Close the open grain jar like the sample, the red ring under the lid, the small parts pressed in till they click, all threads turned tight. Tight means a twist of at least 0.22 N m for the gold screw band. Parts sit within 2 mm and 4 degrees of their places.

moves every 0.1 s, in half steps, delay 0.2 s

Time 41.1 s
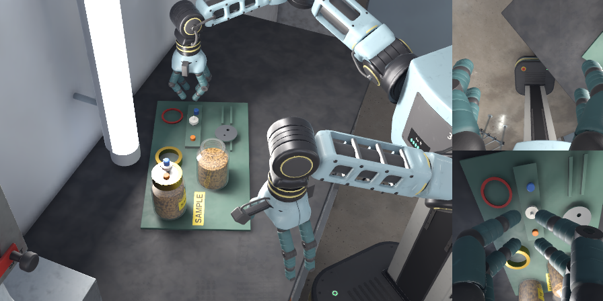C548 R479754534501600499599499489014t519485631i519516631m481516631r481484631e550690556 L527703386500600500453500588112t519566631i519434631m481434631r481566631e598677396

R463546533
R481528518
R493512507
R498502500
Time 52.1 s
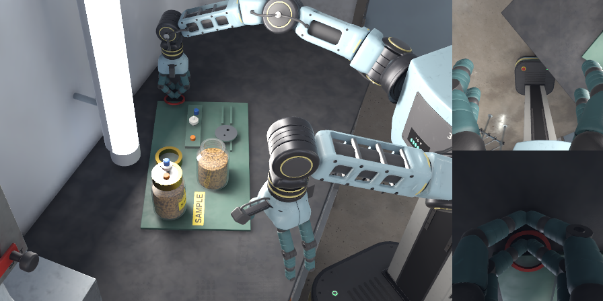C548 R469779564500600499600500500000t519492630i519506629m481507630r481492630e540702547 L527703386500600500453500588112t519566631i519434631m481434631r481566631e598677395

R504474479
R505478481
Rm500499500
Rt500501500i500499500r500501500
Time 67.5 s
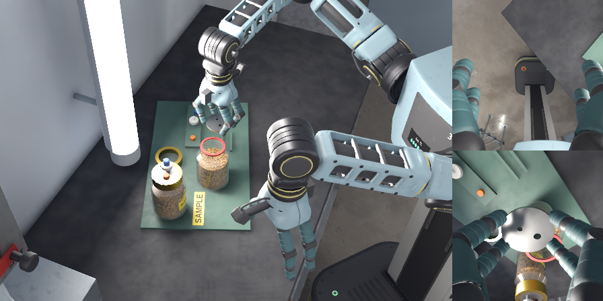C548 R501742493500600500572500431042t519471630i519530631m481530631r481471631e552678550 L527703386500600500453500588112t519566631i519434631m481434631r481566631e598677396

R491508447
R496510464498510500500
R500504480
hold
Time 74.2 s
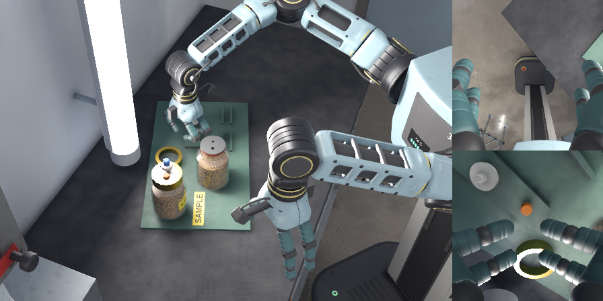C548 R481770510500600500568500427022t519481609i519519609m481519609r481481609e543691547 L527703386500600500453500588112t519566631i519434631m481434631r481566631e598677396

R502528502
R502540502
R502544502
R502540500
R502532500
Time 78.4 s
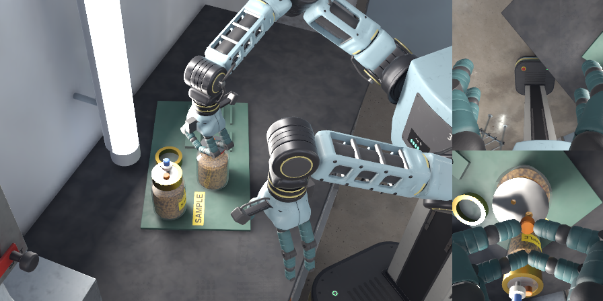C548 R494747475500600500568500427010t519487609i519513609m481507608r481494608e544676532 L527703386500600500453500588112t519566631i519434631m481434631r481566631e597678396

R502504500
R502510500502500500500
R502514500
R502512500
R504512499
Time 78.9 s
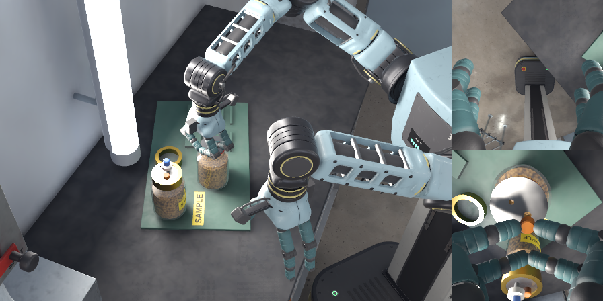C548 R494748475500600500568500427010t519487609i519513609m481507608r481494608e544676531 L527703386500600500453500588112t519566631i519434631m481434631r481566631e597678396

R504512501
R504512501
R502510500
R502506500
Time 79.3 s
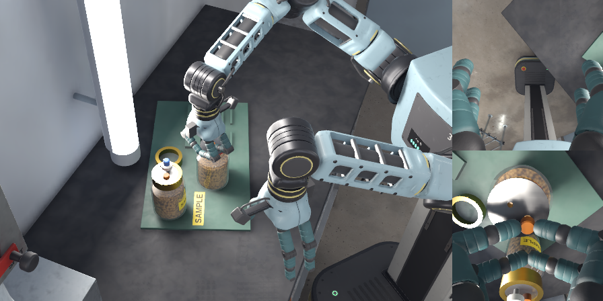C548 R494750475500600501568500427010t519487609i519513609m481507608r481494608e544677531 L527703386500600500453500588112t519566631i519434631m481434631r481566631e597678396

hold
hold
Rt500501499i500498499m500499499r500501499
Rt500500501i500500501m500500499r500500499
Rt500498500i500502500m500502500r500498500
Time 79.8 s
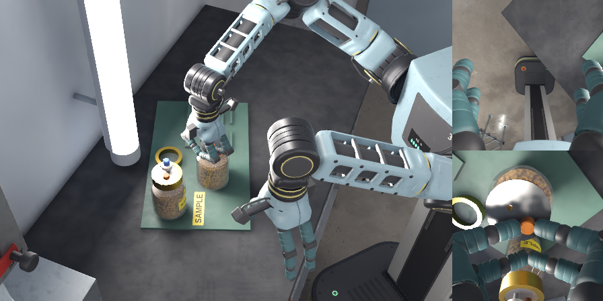C548 R494751475500600501568500427010t519487609i519513609m481507608r481493608e543677531 L527703386500600500453500588112t519566631i519434631m481434631r481566631e597678396

Rt500496500i500504500m500504500r500496500
Rt500491500i500509500m500512501r500487501
Rt500490500i500510500
Rt500491501i500510501m500509501
R504500499t500494500i500507500
R502486500i500505501r500498500
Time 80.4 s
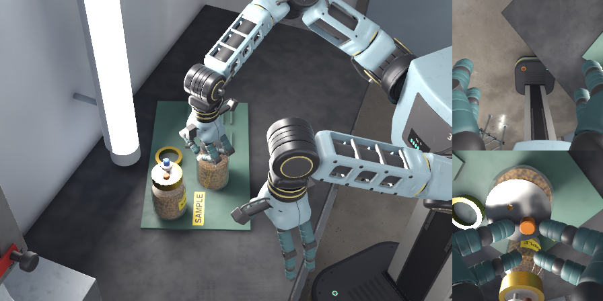C548 R494751475500600501568500427027t519478608i519521608m481517609r481483609e543677531 L527703386500600500453500588112t519566631i519434631m481434631r481566631e597678396

R500462502t500498501i500497501e499504508
R493446509t500501501e500506512
R483444521t500503501i500496500e498508513
R482458523t500504500
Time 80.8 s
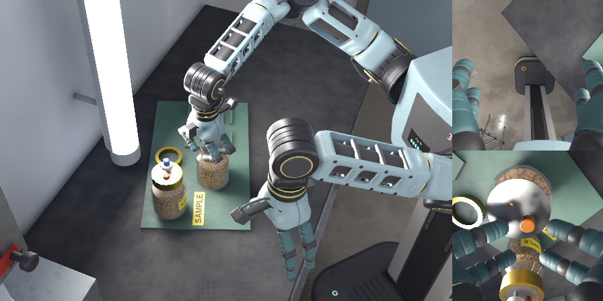C548 R494748475500600501568500427032t519475609i519524609m481520609r481480609e544677532 L527703386500600500453500588112t519566631i519434631m481434631r481566631e597678396

R487474517
R495488507
hold
hold
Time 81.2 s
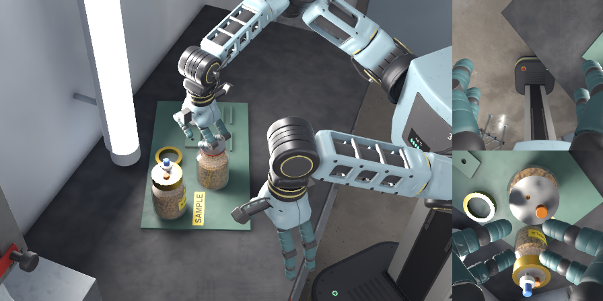C548 R491742479500600501568500427026t519479609i519521609m481520609r481480609e544678534 L527703386500600500453500588112t519566631i519434631m481434631r481566631e598677396

hold
Rt500499503i500501503m500502503r500498503
Rt500489513i500511513m500512513r500489513
Rt500475520i500527521m500528521r500472521
Rt500465517i500538518m500538518r500462518
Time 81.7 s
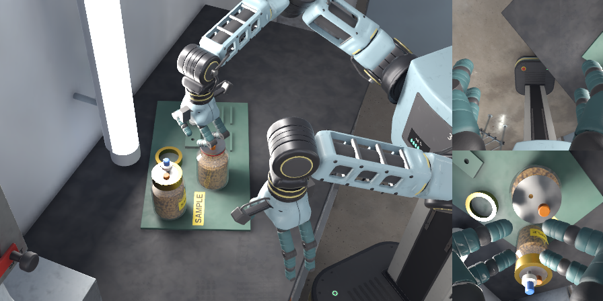C548 R491741479500600501568500427027t519478611i519522611m481521611r481478611e544678534 L527703386500600500453500588112t519566631i519434631m481434631r481566631e598677396

Rt500467509i500533510m500533510r500467510
Rt500480502i500522502m500522502r500478502
Rt500491500
hold
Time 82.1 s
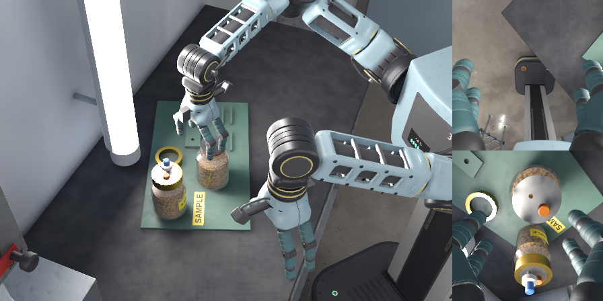C548 R491741479500600501568500427104t519439632i519559632m481559632r481441632e544678534 L527703386500600500453500588112t519566631i519434631m481434631r481566631e598677396

hold
Rt500512500i500488500m500487500r500512500
Rm500487500
Rt500510499i500488500m500488500r500512500
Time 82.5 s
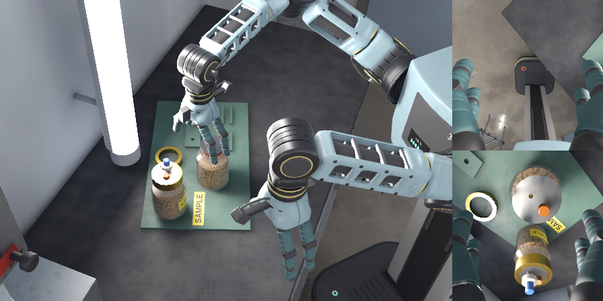C548 R491741479500600501568500427110t519437632i519564631m481564631r481436631e544678534 L527703386500600500453500588112t519566631i519434631m481434631r481566631e598677396

Rt500510499i500489499m500489499r500511499
Rt500511500i500489500m500489500r500511500
Rt500512500i500488500m500488500r500512500
Rt500512500i500488500m500488500r500512500
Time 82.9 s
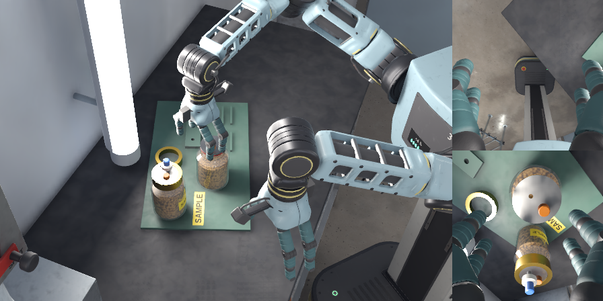C548 R491741479500600501568500427083t519450631i519550631m481550631r481450631e544678534 L527703386500600500453500588112t519566631i519434631m481434631r481566631e598677396

Rt500511500i500488500m500488500r500512500
Rt500512500i500488500m500488500r500512500
Rt500512500i500488500m500488500r500512500
Rt500512500i500488500m500488500r500512500
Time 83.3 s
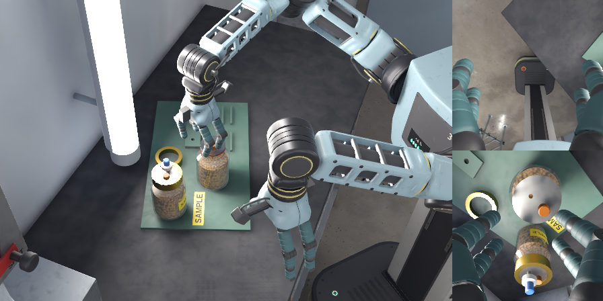C548 R491741479500600501568500427052t519467631i519535631m481534631r481465631e544678534 L527703386500600500453500588112t519566631i519434631m481434631r481566631e598677396

Rt500505500i500489500m500490500r500511500
Rt500505500i500495500m500495500r500505500
Rt500504499i500496499m500496499r500504499
Rt500512496i500486495m500485495r500515495
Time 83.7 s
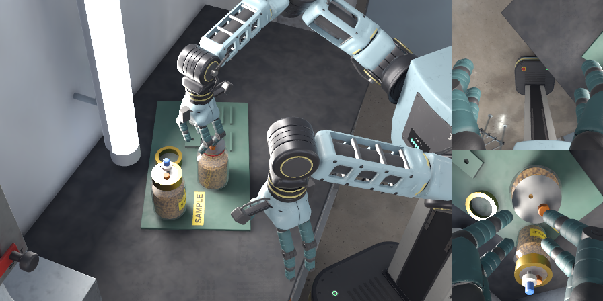C548 R491741479500600501568500427029t519477631i519522631m481523631r481477631e544678534 L527703386500600500453500588112t519566631i519434631m481434631r481566631e598677396

Rt500504499i500493498m500493498r500507498
R502500500t500497501i500502501m500502501r500498501
R502504500t500494502
R502508500i500505502
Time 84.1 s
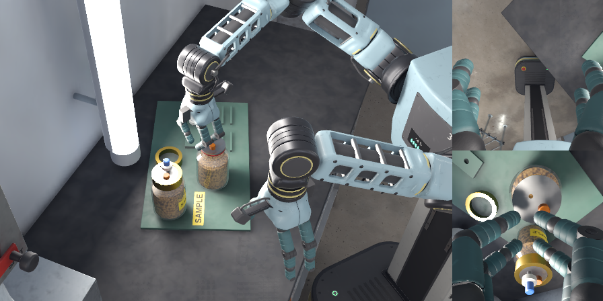C548 R491742479500600501568500427016t519483630i519515629m481515629r481485629e544678534 L527703386500600500453500588112t519566631i519434631m481434631r481566631e598677396

R502514500
R502518500
R500522500
R498528500
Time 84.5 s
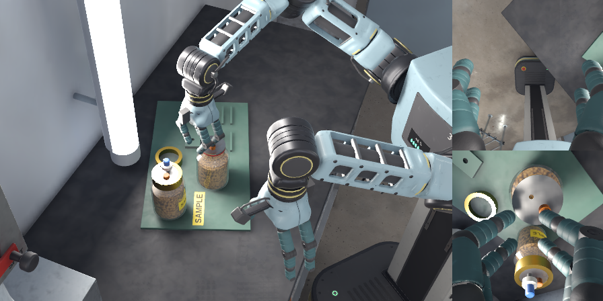C548 R491743479500600501568500427024t519479631i519519630m481520631r481480631e543678534 L528703386500600500453500588112t519566631i519434631m481434631r481566631e598677396

R496532501i500503502
R494534503
Ri500505504
Ri500507505
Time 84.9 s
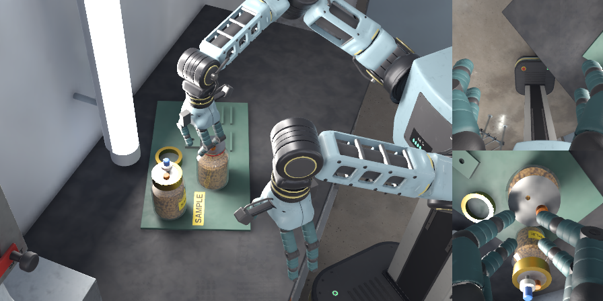C548 R491744478501600500568499427021t519479631i519516628m481521631r481479631e543679533 L529703386500600500453500588112t519566631i519434631m481434631r481566631e597678396

Ri500509506
Ri500510507
Ri500511507
R493526505t500494500i500518507m500506500r500494500
R493510505i500521507
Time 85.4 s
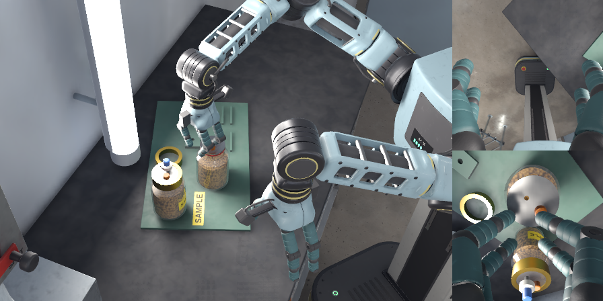C548 R491744478502600500568499427020t519479631i519516627m481521631r481479631e542679532 L529703385500600500453500588112t519566631i519434631m481434631r481566631e597678396

R493492509i500523507
R492480522501504504500i500523506
R491476540501510504500i500522504
R488482573501516504500
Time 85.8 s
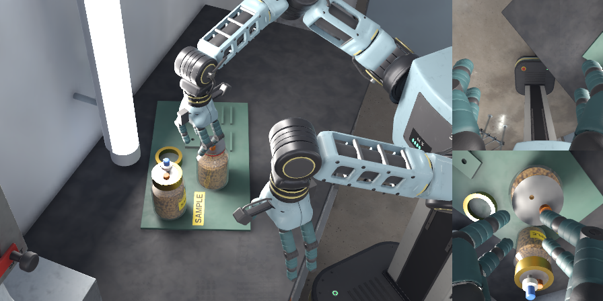C548 R490743480502600501568499427036t519474631i519526633m481526631r481474631e543678533 L527703386500600500453500588112t519566631i519434631m481434631r481566631e597678396

R484492604501518504500i500498499e518516566
R479516623501520504500i500489497
R474542630500520502500i500487497
R473564626500522500500
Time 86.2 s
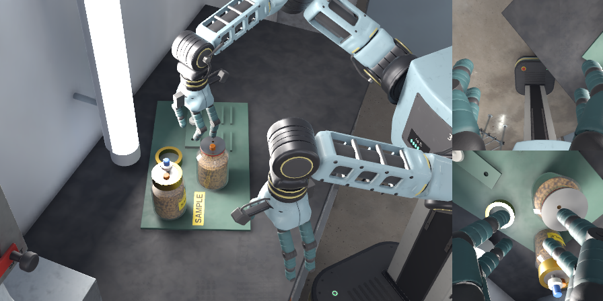C548 R487741494500600500561500421046t519473631i519535634m481526631r481474631e546680543 L528702386500600500453500588112t519566631i519434631m481434631r481566631e598677396

R474576620500520500500
R479578611500518502500
R483576598502516502500
R489568575502512502500
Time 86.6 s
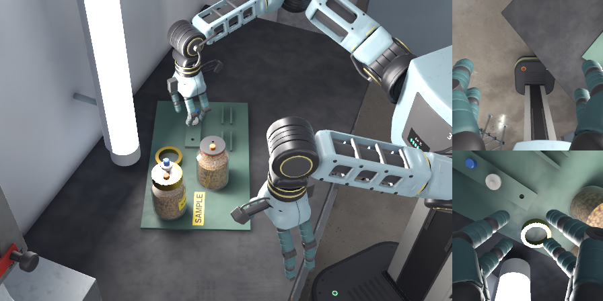C548 R482753514500600499551499414038t519473631i519527631m481526631r481473631e548687552 L527703386500600500453500588112t519566631i519434631m481434631r481566631e598677396

R493558550
R496536525
R500518510
hold
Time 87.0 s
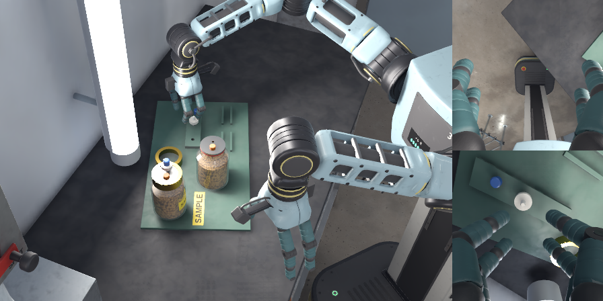C548 R480763524500600500547500412037t519473631i519527631m481526631r481473631e549691555 L527703386500600500453500588112t519566631i519434631m481434631r481566631e598677396

hold
hold
R504512499
R504526499
R504538499
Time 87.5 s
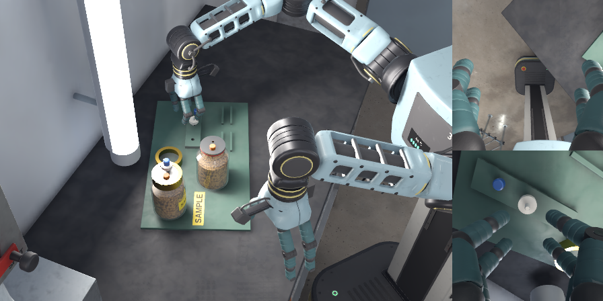C548 R480764525500600500547500412037t519473631i519527631m481526631r481473631e549692555 L527703386500600500453500588112t519566631i519434631m481434631r481566631e598677396

R502540500e491518495
R502536500
R502530502498500500500
R504518501
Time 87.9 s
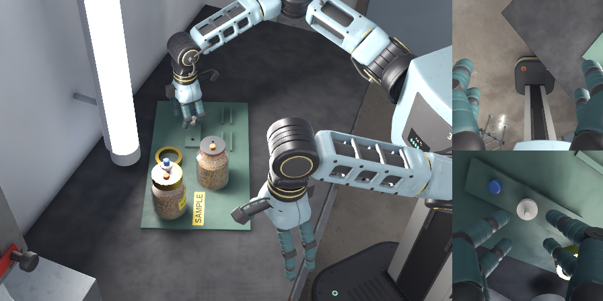C548 R480770525500600501547501412037t519473631i519527631m481526631r481474631e547694555 L527703386500600500453500588112t519566631i519434631m481434631r481566631e597678396

R504508499
hold
hold
hold
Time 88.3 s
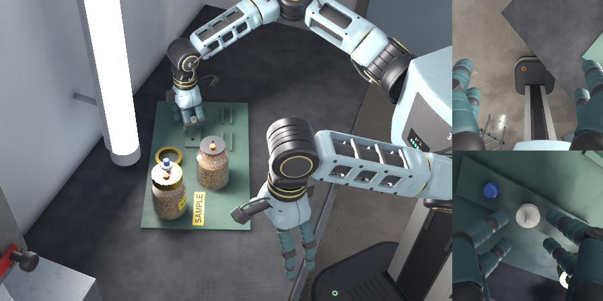C548 R480773525500600500547500412037t519473631i519527631m481526631r481473631e547695555 L527703386500600500453500588112t519566631i519434631m481434631r481566631e597678396

Rt500505500i500494500m500495500r500505500
hold
Rt500505500i500494500m500495500r500505500
Rt500505500i500494500m500495500r500505500
Rt500505500i500494500m500495500r500505500
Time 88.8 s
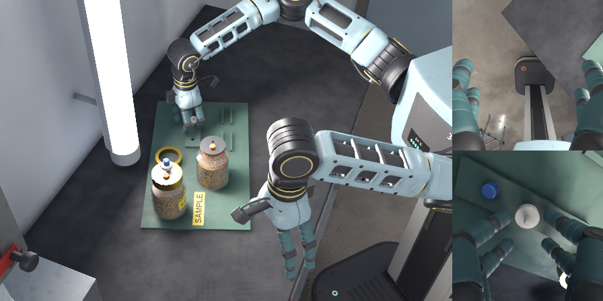C548 R480773525500600500547500412030t519477631i519523631m481523631r481477631e547695555 L527703386500600500453500588112t519566631i519434631m481434631r481566631e597678396

Rt500505500i500494500m500495500r500505500
Rt500499500i500499499m500495500r500505500
Rt500499500m500495500r500505500
Rm500495500r500505500
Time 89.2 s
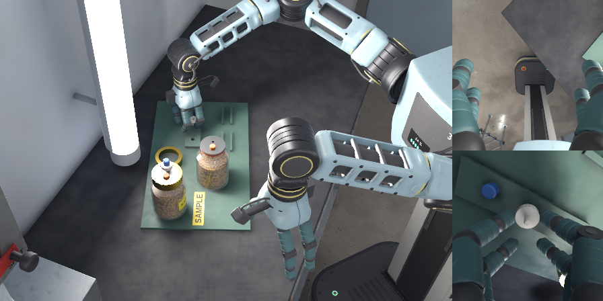C548 R480773525500600500547500412021t519481631i519519632m481517631r481483631e547695555 L527703386500600500453500588112t519566631i519434631m481434631r481566631e597678396

Rm500495500r500505500
Rm500495500r500505500
Rm500495500r500505500
Ri500500501m500495500r500505500
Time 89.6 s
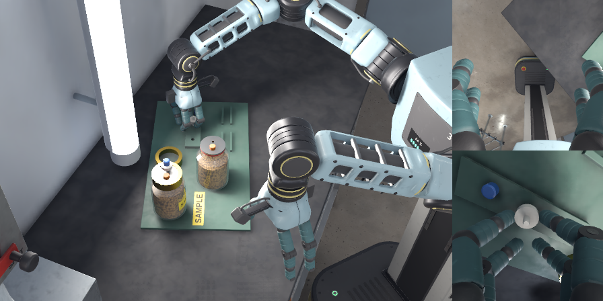C548 R480773525500600500547500412023t519480631i519519631m481512631r481488631e547695555 L527703386500600500453500588112t519566631i519434631m481434631r481566631e597678396

Rm500495500r500505500
Rt500503499i500496499m500497499r500503499
Rt500507498i500490497m500493496r500508496
R504494499500498500500t500509498i500488496m500491495r500509495
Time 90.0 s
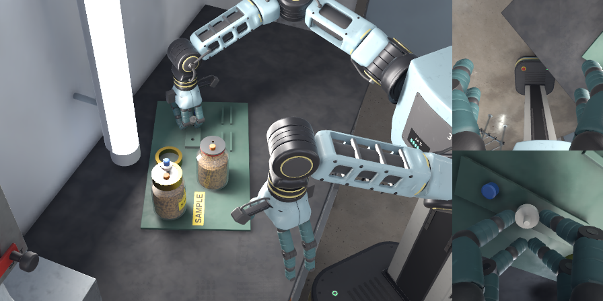C548 R480773525500600500547500412024t519480631i519520632m481507631r481493631e547695555 L527703386500600500453500588112t519566631i519434631m481434631r481566631e597678396

R505480493500492500500
R507460484500484500500t500507498
R514436465500478500500
R523416445500472500500
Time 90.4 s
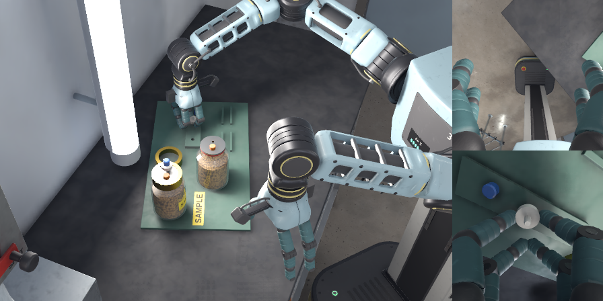C548 R480772525500600500549500413020t519482631i519518631m481506630r481494630e548694555 L527703386500600500453500588112t519566631i519434631m481434631r481566631e597678396

R528402428500468500500
R532396417500466500500
R535398411500464500500
R536402404500464500500e496458464
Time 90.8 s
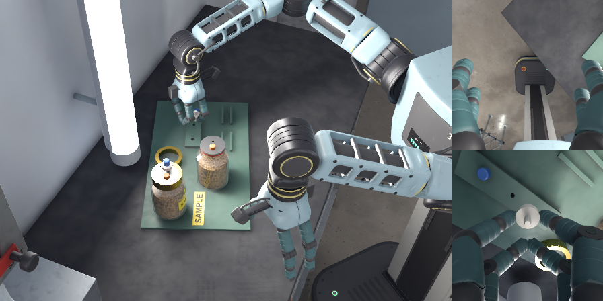C548 R483759516500600499562500421020t519482631i519518631m481506630r481494630e549688554 L527703386500600500453500588112t519566631i519434631m481434631r481566631e597678396

R539412398500466500500e492460457
R542424391500468500500e489460447
R543448389500470500500e486466444
R540470393500474498500
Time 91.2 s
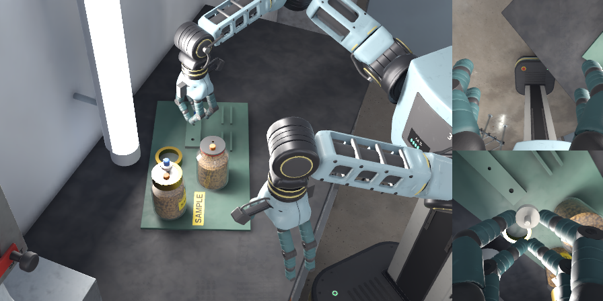C548 R488743500499600500576500435020t519482631i519518631m481506630r481494630e548681547 L527703386500600500453500588112t519566631i519434631m481434631r481566631e597678396

R533492411498482498500
R525504435
R517508460
hold
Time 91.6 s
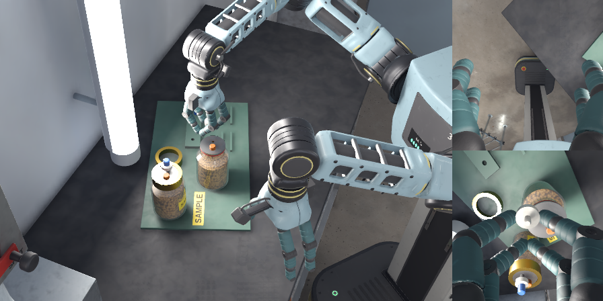C548 R494738483500600500584500446020t519482631i519518631m481506630r481494630e546677539 L527703386500600500453500588112t519566631i519434631m481434631r481566631e598677396

hold
hold
hold
R502504500504500499500
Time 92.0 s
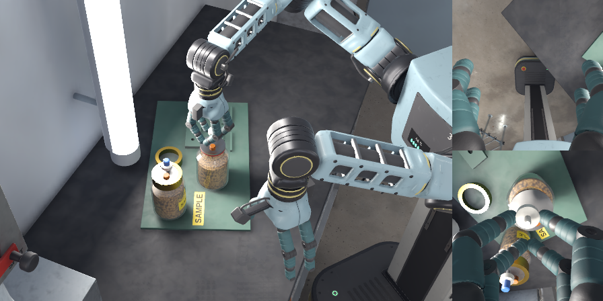C548 R496739480500600499585500447020t519482631i519518631m481506630r481494630e546677538 L527703386500600500453500588112t519566631i519434631m481434631r481566631e598677396

R502510498506500499500
R502514498
R502512498
R502510500
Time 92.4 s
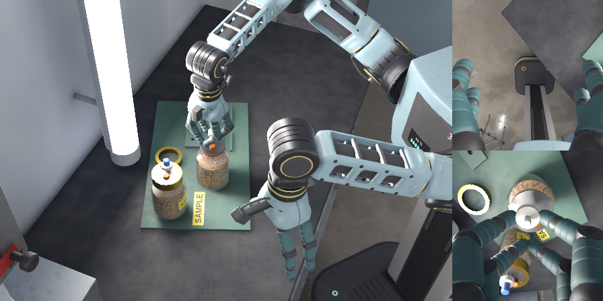C548 R495741480501600502585500447020t519482631i519518631m481506630r481494630e545677537 L527703386500600500453500588112t519566631i519434631m481434631r481566631e598677396

R502512500
R504512499
R504510499
hold
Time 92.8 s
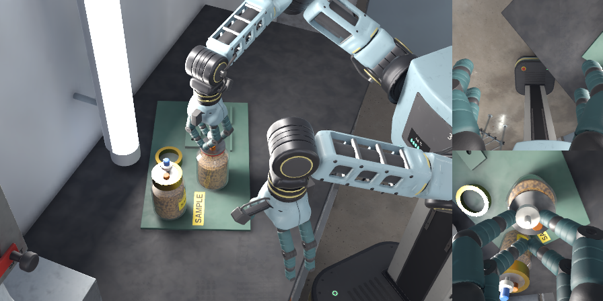C548 R495743480501600502585500447020t519482631i519518631m481506630r481494630e545678536 L527703386500600500453500588112t519566631i519434631m481434631r481566631e598677396

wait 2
Rt500503499i500495498m500496498r500504498
R502500500t500501500i500501500m500501500r500501500
Rt500498500i500502500m500502500r500498500
Rt500496500i500504500m500504500r500496500
Rt500489500i500510500m500516500r500484500
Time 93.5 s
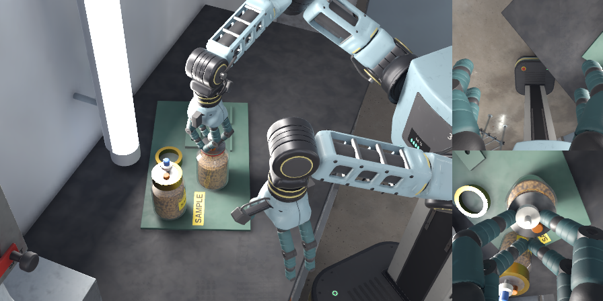C548 R495744480501600502585500447022t519481631i519520631m481508631r481493631e545678536 L527703386500600500453500588112t519566631i519434631m481434631r481566631e598677396

Rt500490500m500517501r500482501
Rt500496500i500504500m500514500r500485500
Rr500492500
Rt500502500i500498500
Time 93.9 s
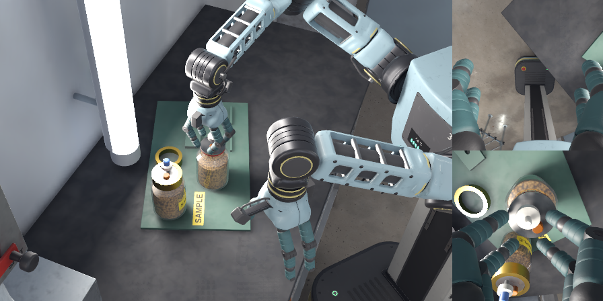C548 R495744480501600502585500447041t519472631i519528631m481523631r481477631e545678536 L527703386500600500453500588112t519566631i519434631m481434631r481566631e598677396

Rm500502500
R504486499500502500500r500499500
R504464499500508500500
R499448518500514500500
R491448550500518500500
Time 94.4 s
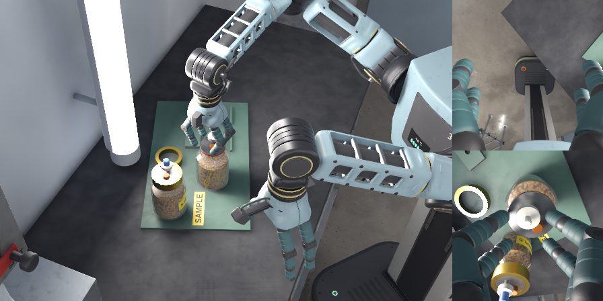C548 R495743480501600502584500446037t519473631i519527631m481526631r481474631e545677536 L527703386500600500453500588112t519566631i519434631m481434631r481566631e598677396

R481462587500522500500e517510548
R473478614500524500500e517522562
R470490629500524500500
R469496633500526502500
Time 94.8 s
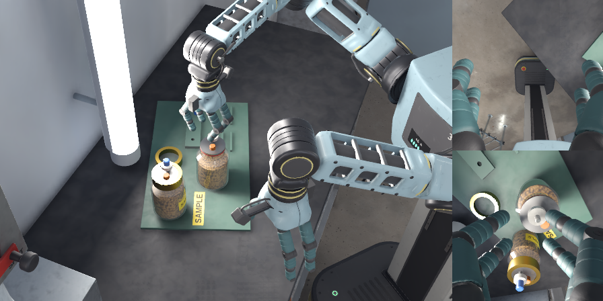C548 R493736488501600501578500438037t519473631i519527631m481526631r481474631e548678543 L527703386500600500453500588112t519566631i519434631m481434631r481566631e598677396

R469500633500526502500
R471506633502528502500
R471516633502528500500
R470530631502526500500
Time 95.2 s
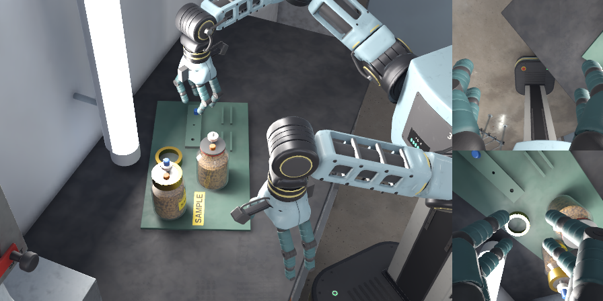C548 R487735510500600500569500427037t519473631i519527631m481526631r481474631e552682554 L527703386500600500453500588112t519566631i519434631m481434631r481566631e598677395

R474554616502526502500e508544533
R481582589502524502500e503548528
R490602559502522502500
R495612531502520502500
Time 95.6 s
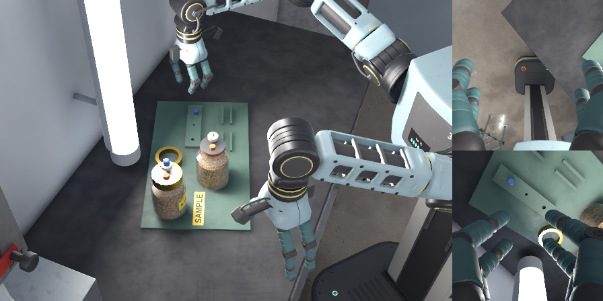C548 R482741531501600500557499418037t519473631i519527631m481526631r481474631e554689560 L527703386500600500453500588112t519566631i519434631m481434631r481566631e598677395

R500602512500516502500
R503582504
R504556499
R504530499
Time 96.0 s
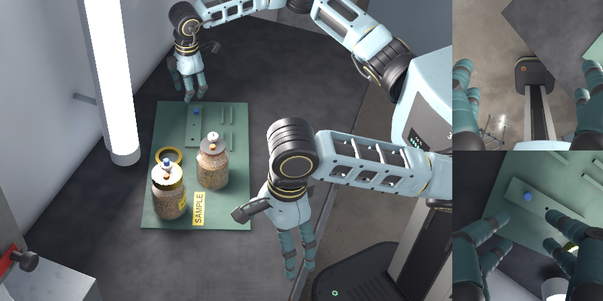C548 R481758536500600500548500412037t519473631i519527631m481526631r481474631e553694561 L527703386500600500453500588112t519566631i519434631m481434631r481566631e598677395

R504512499
hold
hold
hold
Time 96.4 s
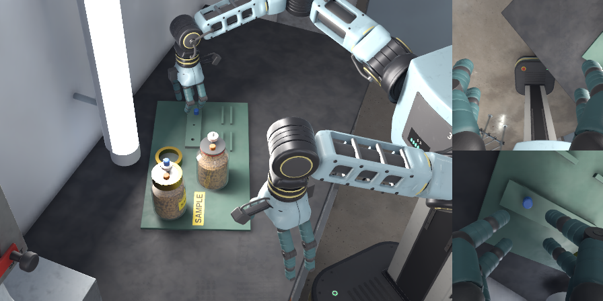C548 R481764536500600500547500412037t519473631i519527631m481526631r481474631e553695561 L527703386500600500453500588112t519566631i519434631m481434631r481566631e598677395

R504504499t500505500i500494500m500495500r500505500
R504512499
R504518499t500505500r500505500
R504522499t500504499i500494498m500495499r500506499
R504530499t500510497i500485495m500485496r500515496
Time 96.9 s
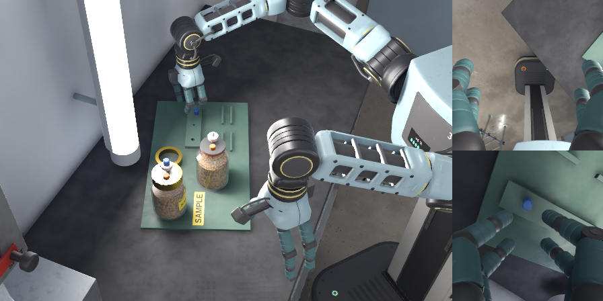C548 R481766536500600500547500412027t519478631i519522631m481522631r481478631e552696561 L527703386500600500453500588112t519566631i519434631m481434631r481566631e598677395

R504538499t500501500i500501500m500499500r500501500
R502538500t500497501i500504501m500503501r500497501
R502532500r500493502
hold
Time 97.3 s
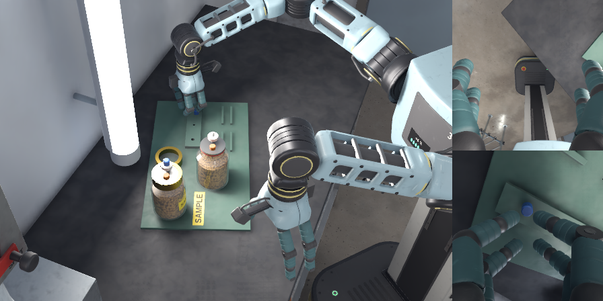C548 R481772536500600500547500412019t519482631i519517630m481517630r481483630e551697561 L527703386500600500453500588112t519566631i519434631m481434631r481566631e598677395

R504508499
hold
hold
hold
